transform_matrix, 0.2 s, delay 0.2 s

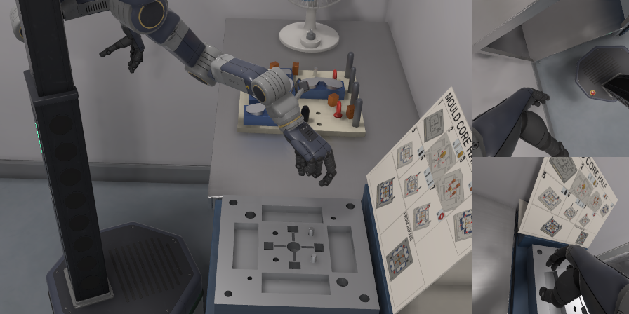R 384 -519 118, 0 -5 -100, 53 -85 4, 42, tips 15 19 124, 23 76 125, 7 75 125, -10 40 66, -22 39 59. L 116 257 63, -67 14 -73, -75 -9 66, 96, tips 15 12 123, 21 -106 124, 4 -106 125, -13 -107 122, -28 -104 102. Base. Camera -243 -1524 1087, 31 72 -62, 92 -39 1
right matrix: 0.851 0.525 0.001 0.384 0.525 -0.850 -0.046 -0.519 -0.023 0.040 -0.999 0.118; gripper: 0.042; thumb: 0.015 0.019 0.124; index: 0.023 0.076 0.125; middle: 0.007 0.075 0.125; ring: -0.010 0.040 0.066; little: -0.022 0.039 0.059
left matrix: -0.024 -0.745 -0.667 0.116 -0.986 -0.092 0.138 0.257 -0.164 0.661 -0.733 0.063; gripper: 0.096; thumb: 0.015 0.012 0.123; index: 0.021 -0.106 0.124; middle: 0.004 -0.106 0.125; ring: -0.013 -0.107 0.122; little: -0.028 -0.104 0.102
base: 0.000 0.000 0.000

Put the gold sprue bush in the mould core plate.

right matrix: 0.708 0.706 0.002 0.420 0.706 -0.708 -0.037 -0.426 -0.025 0.028 -0.999 0.118; gripper: 0.041; index: 0.023 0.075 0.125; little: -0.021 0.039 0.059
left matrix: -0.023 -0.746 -0.666 0.116 -0.986 -0.092 0.137 0.258 -0.163 0.660 -0.733 0.063
